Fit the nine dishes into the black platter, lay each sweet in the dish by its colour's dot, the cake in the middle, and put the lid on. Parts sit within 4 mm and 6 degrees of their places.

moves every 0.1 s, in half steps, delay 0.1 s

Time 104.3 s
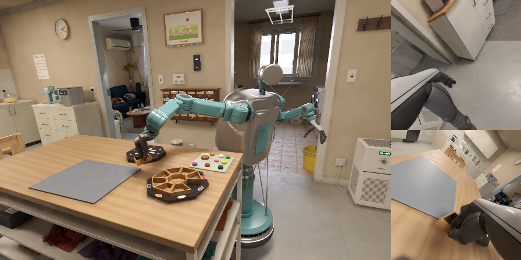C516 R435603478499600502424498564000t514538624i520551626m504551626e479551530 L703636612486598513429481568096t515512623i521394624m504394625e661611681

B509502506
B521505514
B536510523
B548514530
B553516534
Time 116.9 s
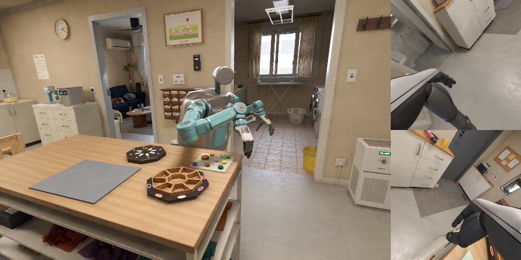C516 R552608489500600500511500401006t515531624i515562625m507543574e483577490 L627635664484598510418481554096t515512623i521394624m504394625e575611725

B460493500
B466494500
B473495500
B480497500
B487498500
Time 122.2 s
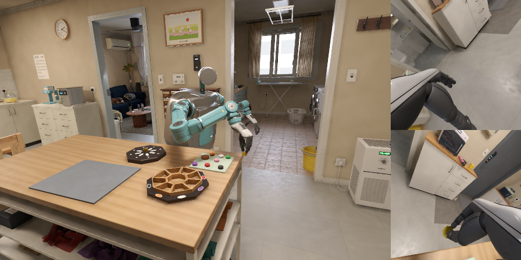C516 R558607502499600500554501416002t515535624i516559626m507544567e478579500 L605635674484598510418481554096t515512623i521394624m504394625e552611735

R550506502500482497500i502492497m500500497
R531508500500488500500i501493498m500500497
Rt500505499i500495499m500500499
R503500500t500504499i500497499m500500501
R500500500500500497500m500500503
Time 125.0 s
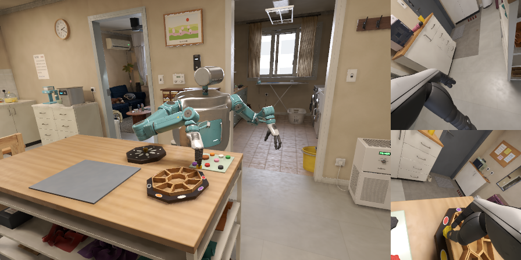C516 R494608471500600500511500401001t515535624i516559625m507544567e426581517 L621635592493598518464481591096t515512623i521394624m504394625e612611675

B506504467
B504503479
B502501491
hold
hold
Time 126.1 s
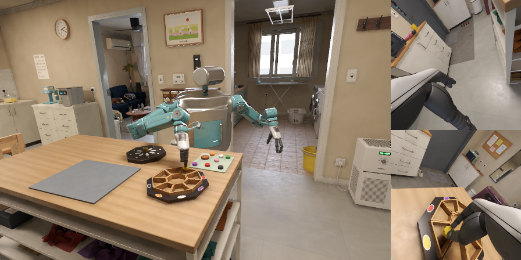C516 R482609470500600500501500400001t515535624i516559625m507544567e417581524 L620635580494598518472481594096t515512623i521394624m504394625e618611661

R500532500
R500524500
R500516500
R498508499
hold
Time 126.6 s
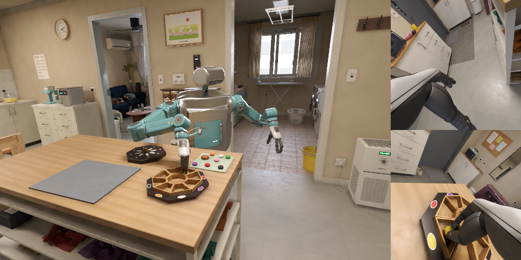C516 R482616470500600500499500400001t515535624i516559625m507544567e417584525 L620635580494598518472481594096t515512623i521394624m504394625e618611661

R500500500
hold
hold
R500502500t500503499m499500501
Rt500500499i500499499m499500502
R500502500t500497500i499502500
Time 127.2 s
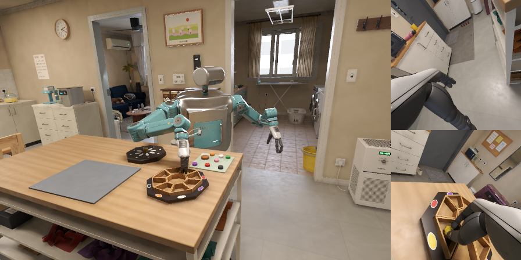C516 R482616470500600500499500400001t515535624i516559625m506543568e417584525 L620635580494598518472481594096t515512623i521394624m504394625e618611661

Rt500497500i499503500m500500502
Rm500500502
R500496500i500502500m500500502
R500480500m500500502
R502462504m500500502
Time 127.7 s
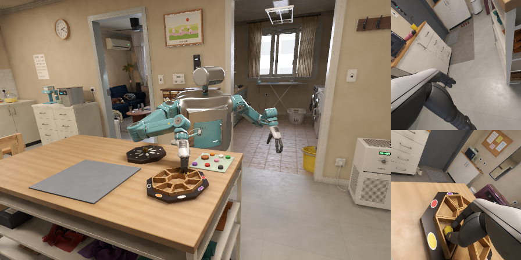C516 R482616470500600500499500400006t515532624i515562625m506543571e417584525 L620635580494598518472481594096t515512623i521394624m504394625e618611661

R509454528m500500502
R520456555m500500502
R528472579500502500500
R532488590502504501500e513492490
R531502589e513484490
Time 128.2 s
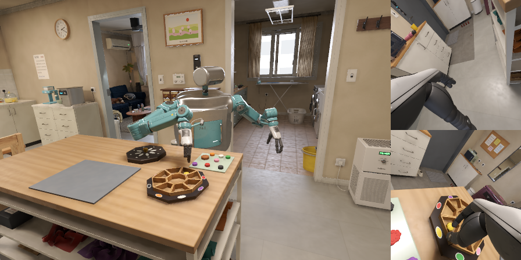C516 R486606483500600500499500400006t515532624i516562625m506543574e418581524 L620635580494598518472481594096t515512623i521394624m504394625e618611661

R527508581e510476490
R519516562500502500500e508478493
R513520538e507484495
R506514518e504490498
R503506505
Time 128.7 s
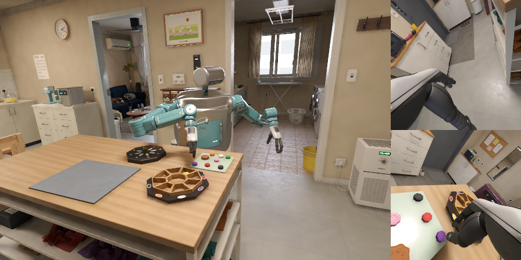C516 R491609498500600499497499400006t515532624i516562625m506543574e421577522 L620635580494598518472481594096t515512623i521394624m504394625e619611661

hold
hold
R499518502502498501500
R499534504
R499536504
R499528502
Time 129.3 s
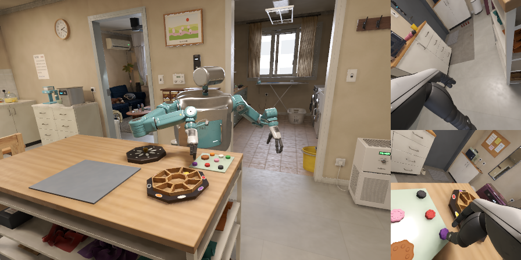C516 R492613499499600500498500400006t515532624i516562625m506543574e420578522 L620635580494598518472481594096t515512623i521394624m504394625e618611661

R500520500501500498500
R500512500
hold
hold
hold
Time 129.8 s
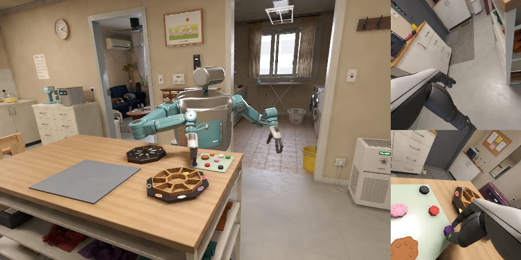C516 R492618500500600501498501400006t515532624i516562625m506543574e420580523 L620635580494598518472481594096t515512623i521394624m504394625e618611661

Rt501502500i500498500
R500502500t500505500i500496500
Ri500496500
Rt500504500i500495500
Rt501500500i500498500
Rt501504499i501496499
Rt501508497i501492497m500500497
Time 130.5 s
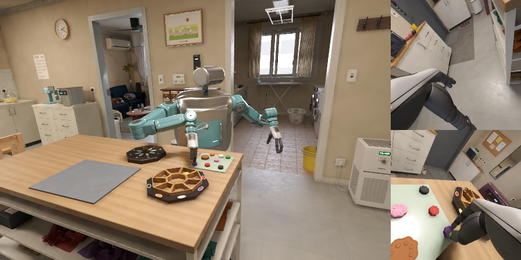C516 R492618500500600501498501400002t515535625i516559626m506543574e420580523 L620635580494598518472481594096t515512623i521394624m504394625e618611661

Rt501510497i502491497
Rm500500497
Rm500500497
Ri501491497m500500497
R500502500m500500497
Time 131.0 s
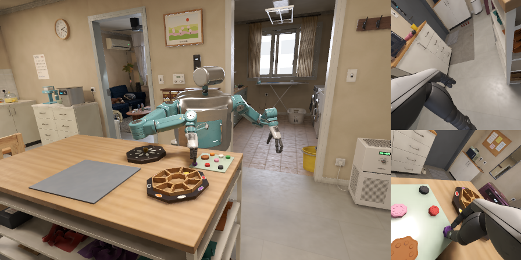C516 R492618500500600501498501400001t516535625i516559626m506544570e420580523 L620635580494598518472481594096t515512623i521394624m504394625e618611661

hold
Rm500500497
hold
R500500500
R500494500m500500497
R500484500
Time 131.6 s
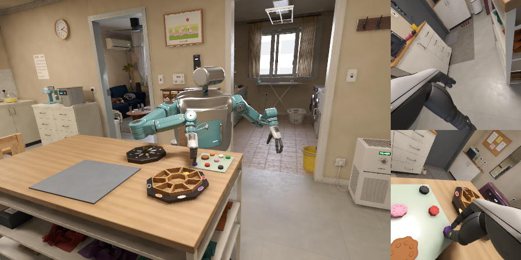C516 R492618500500600501498501400002t515535625i516559626m506544565e420580523 L620635580494598518472481594096t515512623i521394624m504394625e618611661

R500472497
R500464490500498500500m500501499
R499462473500492500500
R496462445500486500500
R494472421500480500500
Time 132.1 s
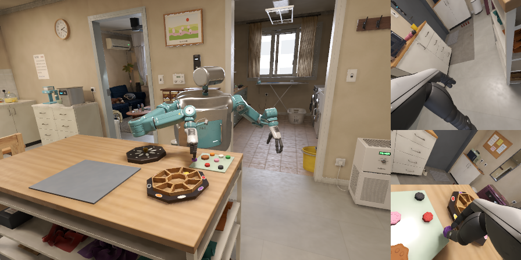C516 R491610496500600501502501400002t515535625i516559626m507545563e420577522 L620635580494598518472481594096t515512623i521394624m504394625e618611661

R494488405500476500500e489488504
R492498398498472499500e492492504
R492500396498472499500e500496500
R492500396498472499500
R492502396498472499500
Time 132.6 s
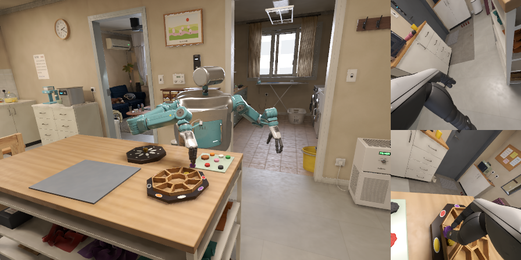C516 R490607470499600502524502403002t515535625i516559626m507545563e418574523 L619635580494598518472481594096t515512623i521394624m504394625e618611661

R492504401498474499500
R493504410497476500500
R496508425497480500500
R499514448498486499500
R498516470
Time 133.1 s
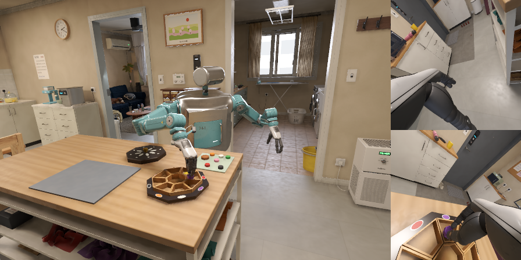C516 R488608448499600501544501410002t515535625i516559626m507545563e426575519 L620635580494598518472481594096t515512623i521394624m504394625e618611661

hold
R500502497
hold
hold
R501518498499502502500
R501534498
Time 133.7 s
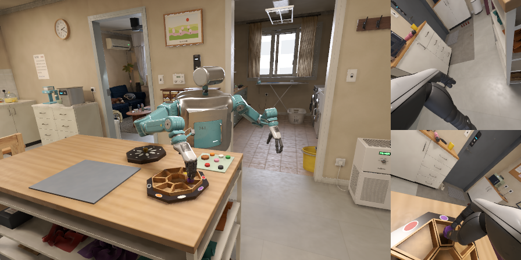C516 R488610445500600501545501411002t515535625i516559626m507545563e428575518 L620635580494598518472481594096t515512623i521394624m504394625e618611661

R501534498499502502500
R500522500
R500510500
hold
R500502500
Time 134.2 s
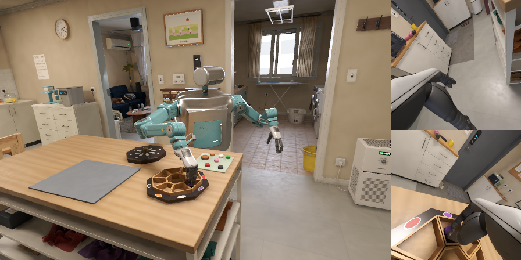C516 R488616445499600500544500410002t515535625i516559626m507545563e428578519 L620635580494598518472481594096t515512623i521394624m504394625e618611661

hold
hold
R500502500t500508497i501492497m500500501
Rt500504498i500497498m500498503
Rt500499500i500501500m500500506
Rt500497500i500503500m500499506
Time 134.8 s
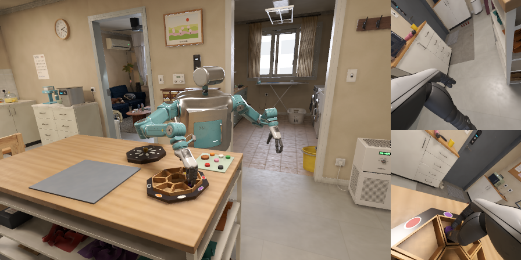C516 R488616445499600500544500410002t515534624i516559625m507544565e428578519 L620635580494598518472481594096t515512623i521394624m504394625e618611661

Rm500500505
R500496500m500500502
R500482500m500500502
R502464504m500500502e497478497
R512454523500494500500
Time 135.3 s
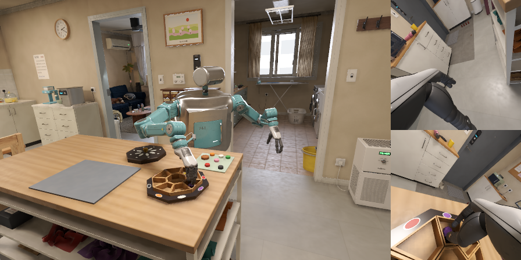C516 R488614445499600500544500410006t515532624i516562625m507543571e429578519 L620635580494598518472481594096t515512623i521394624m504394625e618611661

R523454544500488500500m500500502
R534470569501482498500m500500502
R543488584501478498500
R546500589500476500500
R546502589500476500500
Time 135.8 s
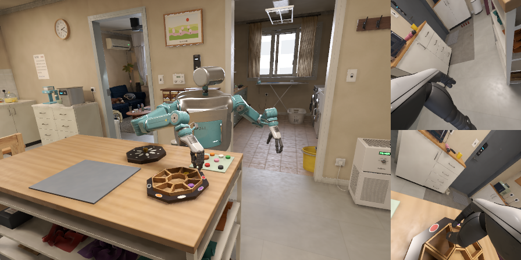C516 R496606460500600499556500417006t515532624i516562625m507543574e424575520 L620635580494598518472481594096t515512623i521394624m504394625e619611660

R545500590503478500500
R545500590503476500500
R546502589502476501500e500498500
R546502589500476500500
R546500589501476498500
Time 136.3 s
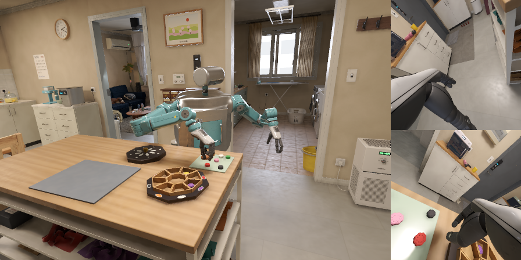C516 R508607484499600499572500431006t515532624i516562625m507543574e422576521 L620635580494598518472481594096t515512623i521394624m504394625e619611660

R545502588503476500500
R543504581502478501500
R537508571500482500500
R527516553501486498500
R518520532501492498500
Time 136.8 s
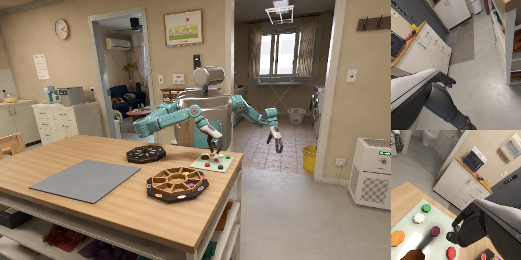C516 R519608505499600499584500446006t515532624i516562625m507543574e427577519 L620635580494598518472481594096t515512623i521394624m504394625e619611661

R509514515502496501500
R503506505
R500500500500500500500
hold
hold
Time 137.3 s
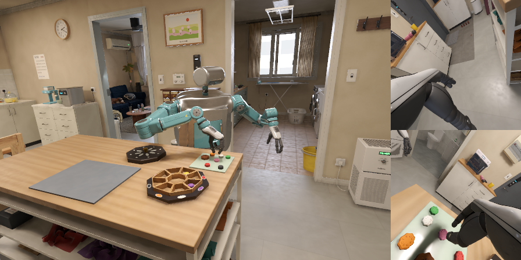C516 R520610508499600500586500449006t515532624i516562625m507543574e429579519 L620635580494598518472481594096t515512623i521394624m504394625e619611661

R497516500
R496532499501502498500
R497536500
R499528502
R500518500
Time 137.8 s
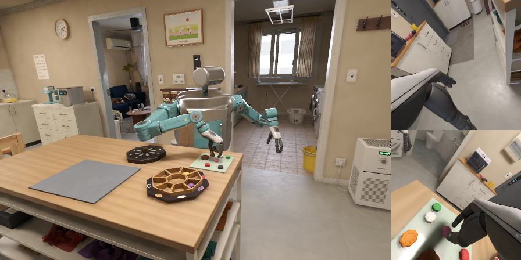C516 R520616508500600500585500448006t515532624i516562625m507543574e427582520 L620635580494598518472481594096t515512623i521394624m504394625e618611661

R500510500
hold
hold
Rt500502500i500498500
Rt500505500i500496500
Ri500496500
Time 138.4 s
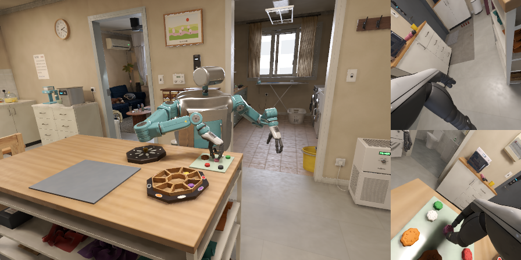C516 R520618508500600500585500448005t515533624i516561625m507543574e427583520 L620635580494598518472481594096t515512623i521394624m504394625e618611661

Rt500504500i501495500
Rt500500499i500499500
Rt500504498i500496498
Rt501508497i501492497m500500497
Rt501509498i502491497
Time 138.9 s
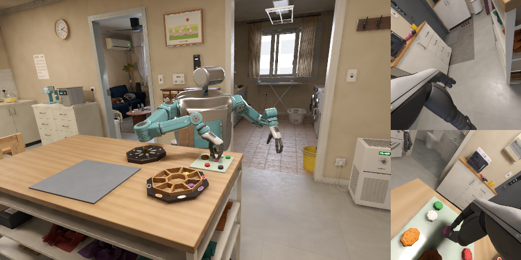C516 R520618508500600500585500448002t515535624i516559625m507543574e427583520 L620635580494598518472481594096t515512623i521394624m504394625e618611661

Rm500500497
Rm500500497
Rt501509497i501491497m500500497
Rm500500497
hold
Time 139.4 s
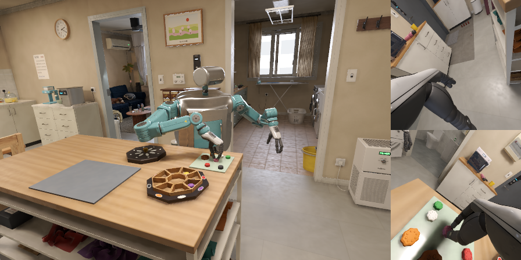C516 R520618508500600500585500448001t515535624i516559625m507544569e427583520 L620635580494598518472481594096t515512623i521394624m504394625e618611661

Rm500500497
hold
R500498500
R500492500m500500497
R500484500e500484497
R498474499
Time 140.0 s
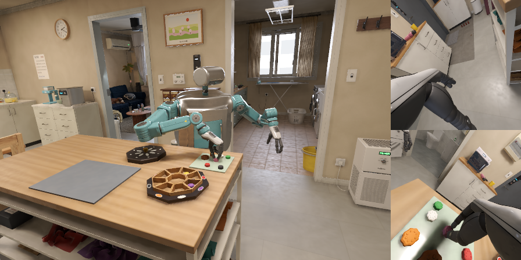C516 R520617508500600500585500448002t515535624i516559625m507544565e427583520 L620635580494598518472481594096t515512623i521394624m504394625e619611661

R494466495500498500500m500501499
R478462482500494500500
R454462468500488500500
R434472454500484500500
R423486446500480500500
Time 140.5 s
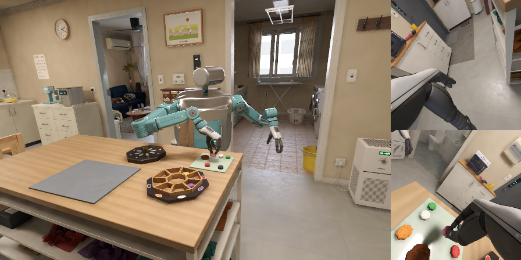C516 R515609505500600500588500452002t515535624i516559625m507545563e423578521 L620635580494598518472481594096t515512623i521394624m504394625e618611661

R417498441500478500500
R415500439500478500500
R414500441500478500500
R416500442499478502500
R415500439499478502500
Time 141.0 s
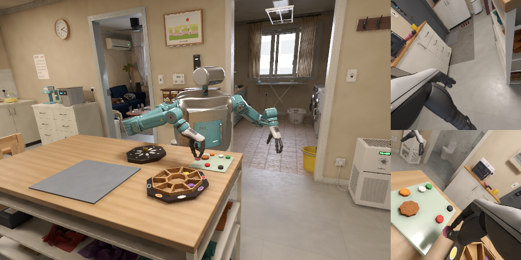C516 R494607490501600500595500469002t515535624i516559625m507545563e409577528 L620635580494598518472481594096t515512623i521394624m504394625e618611661

R415500439499476502500
R414502441500476500500e498490499
R416500442499478502500
R420500443499480502500
R427502447499480502500
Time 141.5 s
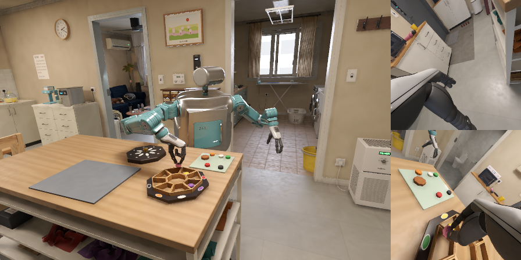C516 R471607474501600500599499489002t515535624i516559625m507545563e407576529 L620635580494598518472481594096t515512623i521394624m504394625e619612660

R440508457499484502500
R457514470499488502500
R475514483
R491508492
hold
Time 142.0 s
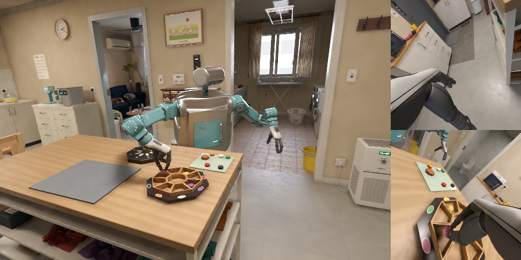C516 R458609464501600500600499502002t515535624i516559625m507545563e413575526 L620635580494598518472481594096t515512623i521394624m504394625e619611660

hold
R500520500502502501500
R500536497502506501500
R500536497
R500522500
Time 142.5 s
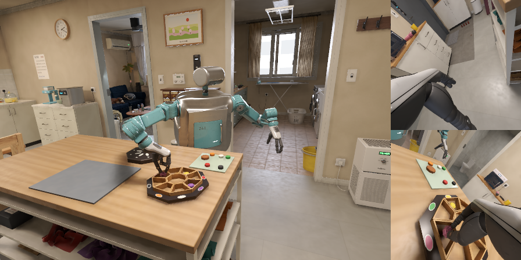C516 R457613464500600500600500500002t515535624i516559625m507545563e413577526 L620635580494598518472481594096t515512623i521394624m504394625e619611660

R500510500
R500504500
hold
hold
R500502500
Rt501506498i501494498m500500502
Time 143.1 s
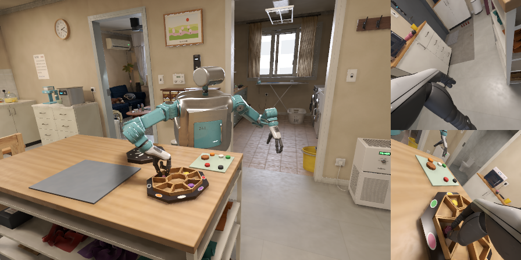C516 R457616463500600500600500499002t515535624i516559625m507545563e412578526 L620635580494598518472481594096t515512623i521394624m504394625e619611660

R500502500t500501499i500500499m499499507
Rt500497500i499503500
Rt500496500i499504500m499499509
R500496500
R500480500i500501500m500499503
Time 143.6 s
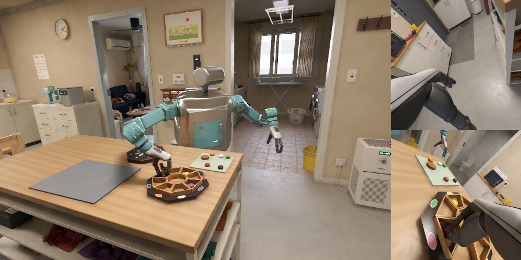C516 R457617463500600500600500499005t515533624i515561625m506543570e412578526 L620635580494598518472481594096t515512623i521394624m504394625e619611660

R503462503m500501502
R521454522
R539456544500496500500m500501501
R557472564500494500500e474494520
R566488574500494500500e474498520
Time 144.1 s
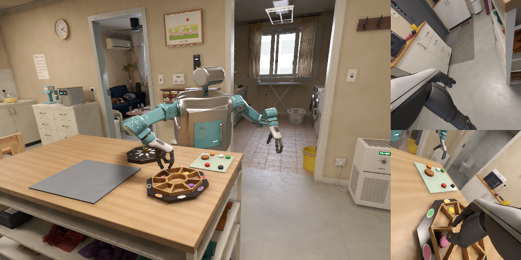C516 R461608468499600500600501500007t515531624i516563625m506544574e411576527 L620635580494598518472481594096t515512623i521394624m504394625e619611660

R572500579500492500500e480502515
R574502580501492498500
R572500579501494498500
R571500581501494498500
R572500579501492498500
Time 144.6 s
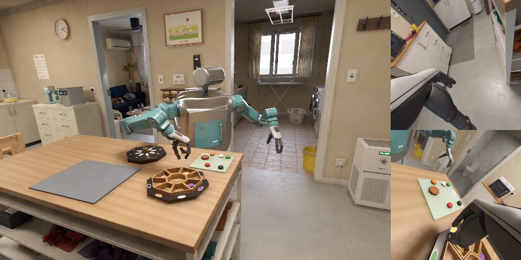C516 R480606488499600499600501506007t515531624i516563625m506544574e406576530 L620635580494598518472481594096t515512623i521394624m504394625e619611660

R572502579501492498500
R572502579501492498500
R572500579500492500500e529500480
R572500579500494500500e534498476
R571500578501494498500e541500474
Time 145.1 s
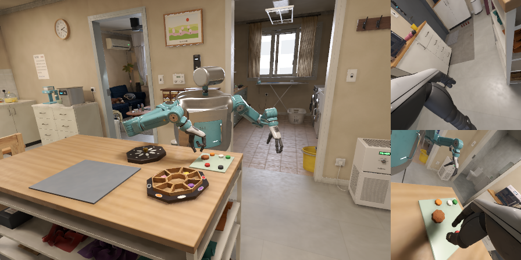C516 R499607510499600500599501513007t515531624i516563625m506544574e411578527 L620635580494598518472481594096t515512623i521394624m504394625e619611660

R566504571501494498500
R557508564501494498500
R542514547
R527520530500496500500
R513516516
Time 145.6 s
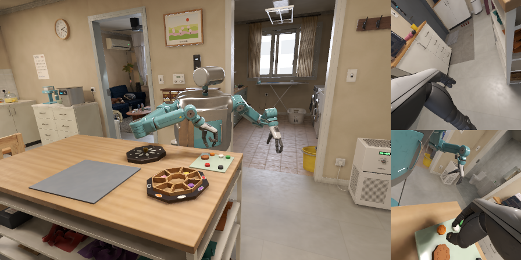C516 R514608527500600500598500517007t515531624i516563625m506544574e422579521 L620635580494598518472481594096t515512623i521394624m504394625e619611660

hold
hold
hold
R499516494501502498500
R499530494
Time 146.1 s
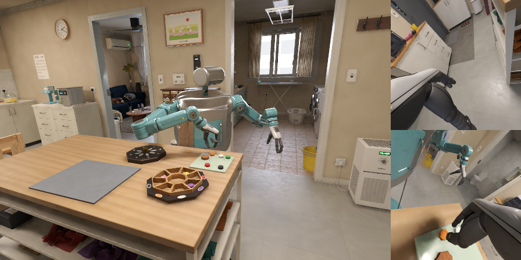C516 R516610529500600500598500519007t515531624i516563625m506544574e424580521 L620635580494598518472481594096t515512623i521394624m504394625e619611661

R498532496
R498526499
R500518500
R500512500
R500506500
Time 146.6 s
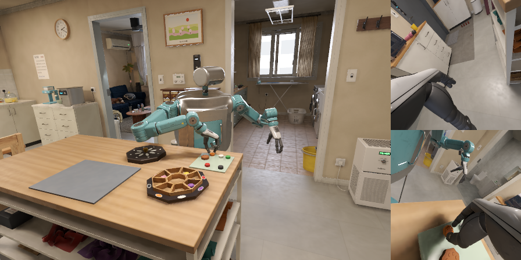C516 R516617528500600500598500518007t515531624i516563625m506544574e422584522 L620635580494598518472481594096t515512623i521394624m504394625e619611661

hold
hold
Rt500504500i500496500
hold
Ri500496500
Rt500503500i500496500
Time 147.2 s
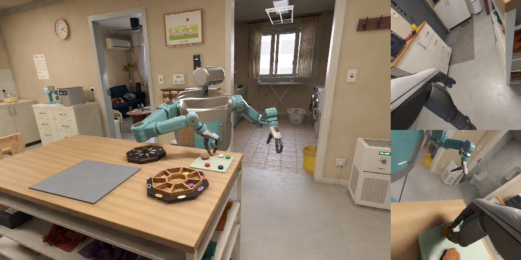C516 R516618528500600500598500518003t515534624i516559625m506544574e422584522 L620635580494598518472481594096t515512623i521394624m504394625e619611661

Rt500503500i500496500
Rt500501500i500499500
Rt501504499i501495498m500500498
Rt501508497i502491496m500500497
Rm500500497
Rm500500497
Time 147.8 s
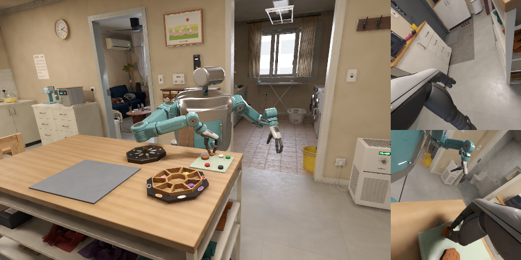C516 R516618528500600500598500518002t515534624i516558625m506544573e422584522 L620635580494598518472481594096t515512623i521394624m504394625e619611661

Rm500500497
Rm500500497
Rm500500497
hold
R500498500m500500497
R500496500
R500488500m500500497
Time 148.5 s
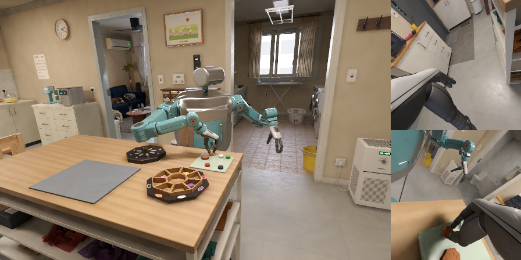C516 R516618528500600500598500518002t515534624i517557625m506544567e422584522 L620635580494598518472481594096t515512623i521394624m504394625e619611661

R501480498
R498468496500504500500m500501498
R493460487500508500500
R476460463500520500500
R462468439500534500500
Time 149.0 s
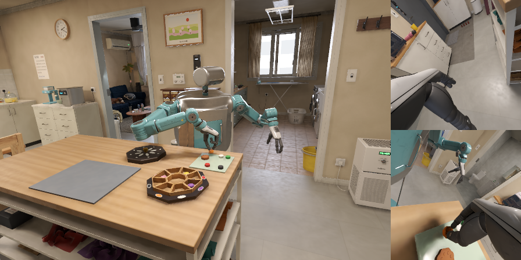C516 R515611527500600500599500515003t515534624i517557625m506545564e422581521 L620635580494598518472481594096t515512623i521394624m504394625e619611661

R452482420500544500500
R446492410500550500500e454484525
R443500408500552500500e456486526
R442500407500552500500e464488522
R443500408500552500500
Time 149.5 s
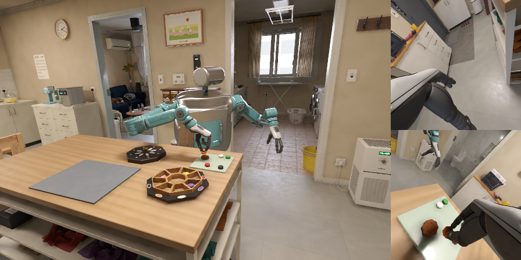C516 R503607507500600500597500476003t515534624i517557625m506545563e411577527 L620635580494598518472481594096t515512623i521394624m504394625e618611661

R445500406499552502500
R445500406499552502500
R443500408499554502500
R442500407497554500500
R443500405497552500500
